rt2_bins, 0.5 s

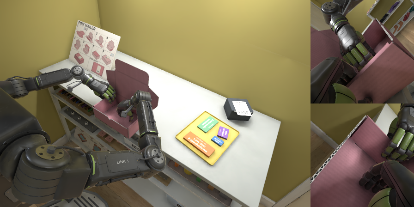R 499 -23 837, 9 1 -100, -1 100 1, 46, tips 14 18 124, 20 80 125, 4 80 125, -13 80 121, -27 83 110. L 514 119 861, 26 -39 -88, -2 91 -40, 12, tips 17 -34 123, 20 -61 124, 4 -62 124, -12 -65 121, -27 -67 109. Base. Camera 6 -512 1565, 63 40 -67, 58 -81 7

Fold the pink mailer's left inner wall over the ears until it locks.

0 128 128 128 128 128 128 122 128 128 128 128 128 128 128 128 128 128 128 128 128 128 128 121 125 117 176 151 123 205 127 147 135 128 120 130 128 121 129 127 123 129 128 122 129 128 128 128
